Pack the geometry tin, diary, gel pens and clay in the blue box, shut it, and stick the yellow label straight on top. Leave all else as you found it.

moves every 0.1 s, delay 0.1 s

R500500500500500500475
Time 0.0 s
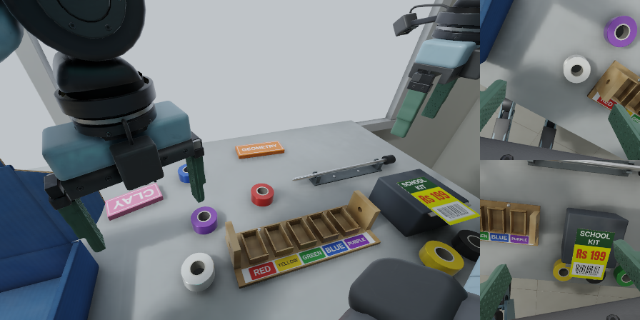C536 R578546338500600500580500560110e629501281 L477555293499600500580501560110e421513241 E464536

R499505499500499501500
R498512498500498503500
R496522498501493509500
R491531499503484517500
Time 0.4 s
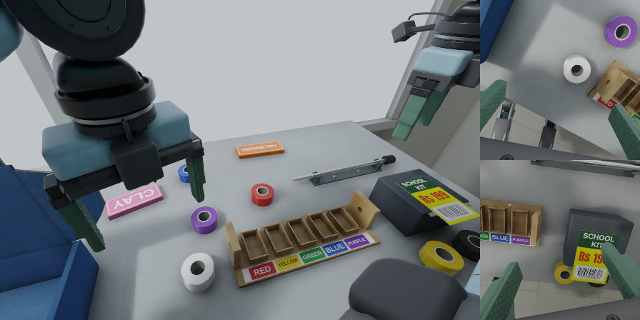C536 R577549337496600500578503563085e630502281 L477555294499600500580501560110e421513241 E464536

R486533504506476523500e523542494
R482527511509471527500e517539497
R478520521512469527500
R474515530515468525500
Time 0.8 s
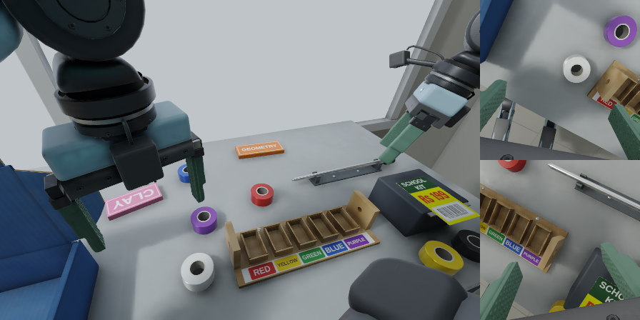C536 R570562340460592501544519588085e639520279 L477555294499600500580501560110e421513241 E464536

R471511538517469521500
R468508544518472516500
R466508547516477510500
R465509547513481505500
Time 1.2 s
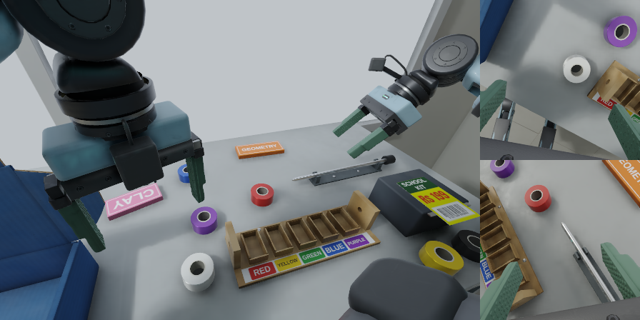C536 R556567357435576497497502600085e637535293 L477555294499600500580501560110e421513241 E464536

R466510546509486500500
R466512546506491496500
R466515545502495492500e444524548
R466517543499498488500
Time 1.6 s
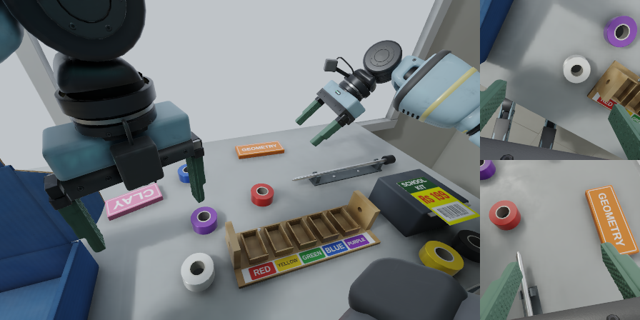C536 R540571377437577493477490597085e619549316 L477555294499600500580501560110e421513241 E464536

R467518540498500486500
R469521537498501486500
R477518528498501488500
R487513516499501490500
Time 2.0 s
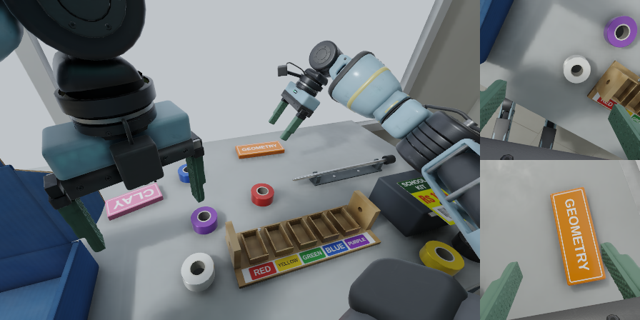C536 R525579394453587489474497597085e590552333 L477555293499600500580501560110e421512241 E464536

R495508508499501494500
R499504503500501497500
hold
hold
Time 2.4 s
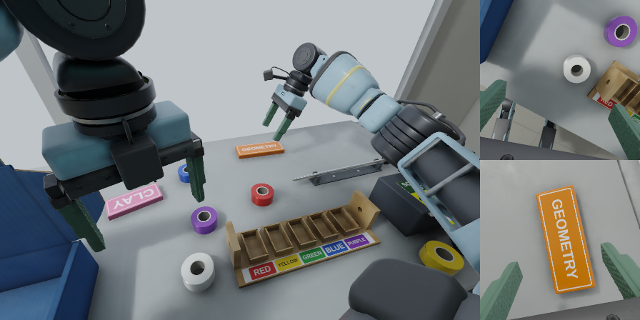C536 R523582397459591489475500597085e578551336 L477555293499600500580501560110e421513241 E464536

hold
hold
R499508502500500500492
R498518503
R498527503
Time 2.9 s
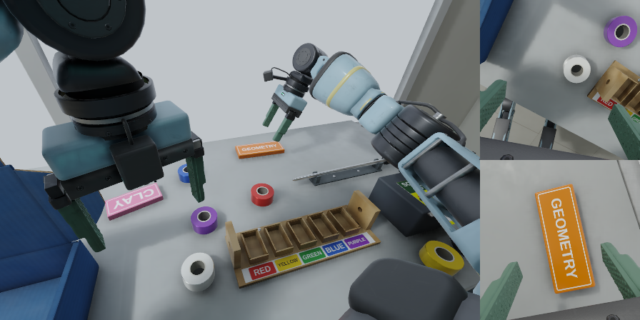C536 R523583397460591490475500597081e578551336 L477555294499600500580501560110e421513241 E464536

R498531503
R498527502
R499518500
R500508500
